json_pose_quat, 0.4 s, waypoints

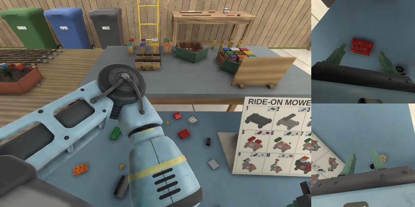R 360 -281 862, 0 -1 -100, -100 3 0, 41. L 194 -21 785, -1 0 -100, 52 85 0, 86. Base. Head 20 43. Camera 199 29 1297, 69 25 -68, 34 -94 0
{"right": {"position": [0.360, -0.281, 0.862], "rotation": [0.002, 0.697, -0.717, 0.003], "gripper": 0.041}, "left": {"position": [0.194, -0.021, 0.785], "rotation": [0.003, -0.271, -0.963, 0.000], "gripper": 0.086}, "base": [0.000, 0.000, 0.000], "head": [0.346, 0.751]}

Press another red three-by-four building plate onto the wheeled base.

{"right": {"position": [0.359, -0.281, 0.862]}, "left": {"position": [0.197, -0.026, 0.769], "rotation": [0.003, -0.269, -0.963, 0.001]}}
